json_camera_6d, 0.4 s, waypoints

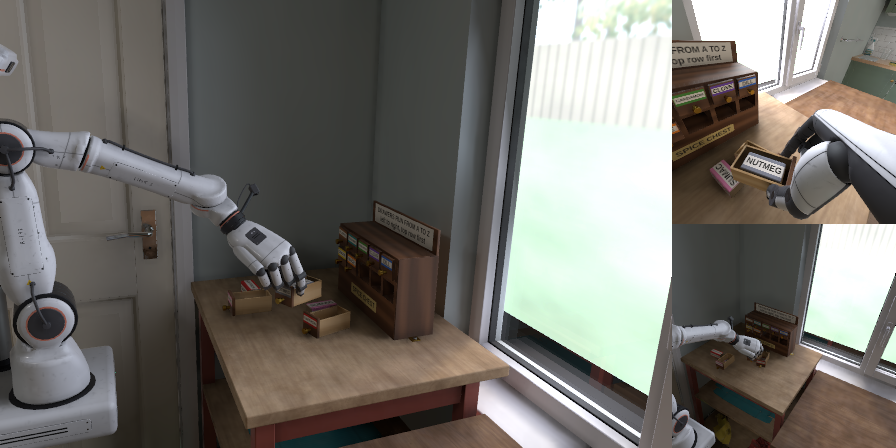R -114 150 1336, 28 79 54, 73 18 -65, 29, tips 21 32 176, 22 101 178, 9 64 89, -15 61 79, -31 59 72. Base. Camera 600, 3 -97 -25
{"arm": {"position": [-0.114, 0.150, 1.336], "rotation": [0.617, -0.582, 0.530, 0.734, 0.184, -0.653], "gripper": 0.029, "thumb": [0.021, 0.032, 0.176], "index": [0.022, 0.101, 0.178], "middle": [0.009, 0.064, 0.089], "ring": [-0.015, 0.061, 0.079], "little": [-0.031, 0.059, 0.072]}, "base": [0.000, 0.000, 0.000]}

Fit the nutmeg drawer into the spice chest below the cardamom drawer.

{"arm": {"position": [-0.014, 0.115, 1.428], "rotation": [0.839, -0.498, 0.221, 0.377, 0.237, -0.896], "gripper": 0.014, "thumb": [0.024, 0.059, 0.170], "index": [0.025, 0.075, 0.171], "middle": [0.009, 0.064, 0.089], "ring": [-0.014, 0.060, 0.079], "little": [-0.030, 0.059, 0.072]}, "base": [0.000, 0.000, 0.000]}
